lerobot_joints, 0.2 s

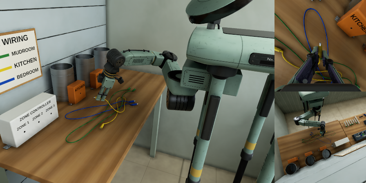R joints 73 98 -70 133 89 -90 24, 643 -39 935, 38 -3 -93, 56 -79 25, 10. Torso joints 618. Base. Camera 157 811 1432, 28 -86 -43, -94 -33 5
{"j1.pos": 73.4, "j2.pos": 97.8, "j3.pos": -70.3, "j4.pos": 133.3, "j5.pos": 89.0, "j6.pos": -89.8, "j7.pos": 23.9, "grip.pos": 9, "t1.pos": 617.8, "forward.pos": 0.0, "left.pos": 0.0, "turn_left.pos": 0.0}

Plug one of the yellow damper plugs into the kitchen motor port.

{"j1.pos": 68.7, "j2.pos": 98.0, "j3.pos": -74.5, "j4.pos": 117.9, "j5.pos": 94.2, "j6.pos": -93.9, "j7.pos": 34.9, "grip.pos": 0, "t1.pos": 619.2, "forward.pos": 0.0, "left.pos": 0.0, "turn_left.pos": 0.0}
